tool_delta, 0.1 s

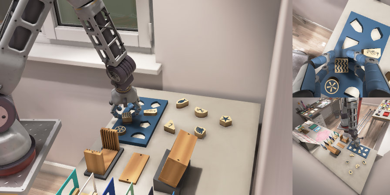R -122 731 1076, -4 93 37, 99 -1 12, 27, tips 18 -23 146, 18 20 145, -18 24 146, -18 -24 146. Base. Camera 785, -3 53 85, 100 6 0

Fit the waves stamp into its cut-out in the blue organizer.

R498500504500500501501t500500501i500500500m500495499r500505499 B500500500
